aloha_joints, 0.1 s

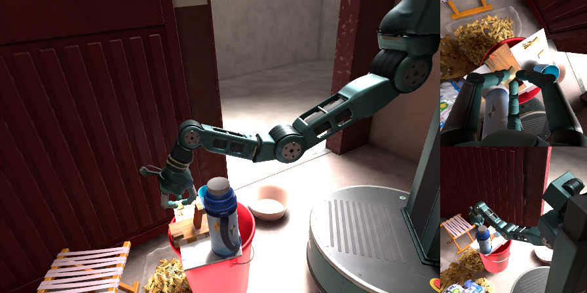R joints -26 55 58 9 -80 136, 653 245 469, 19 -26 -95, -43 -89 16, 13, tips 0 -17 151, 11 7 150, -12 7 151. Torso joints 163. Camera 291 795 979, 32 -83 -46, -95 -31 -9
[-0.452, 0.959, 1.007, 0.155, -1.388, 2.367, 0.09, 0.000, -0.017, 0.151, 0.011, 0.007, 0.150, -0.012, 0.007, 0.151, 0.163]

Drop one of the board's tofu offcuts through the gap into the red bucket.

[-0.363, 0.852, 1.286, 0.235, -1.567, 2.401, 0.07, 0.000, -0.016, 0.151, 0.010, 0.006, 0.150, -0.012, 0.007, 0.150, 0.163]
